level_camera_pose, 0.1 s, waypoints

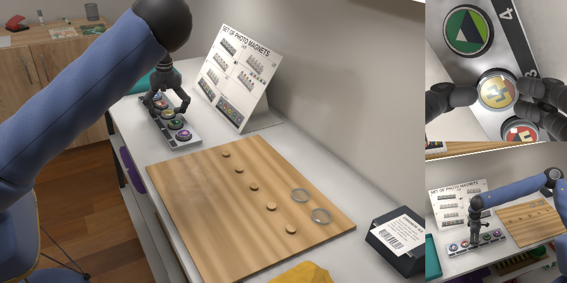R -164 640 1099, 0 100 1, -100 0 4, 41, tips 0 -32 157, 15 32 159, -15 32 159. Base. Camera 672, 0 57 82, 100 0 0
R459660525500600501400500504041t500500500i500500500m500500500 B500500500

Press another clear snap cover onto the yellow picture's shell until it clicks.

R459660525500600501400500504040t500499500i500501500m500501500 B500501500
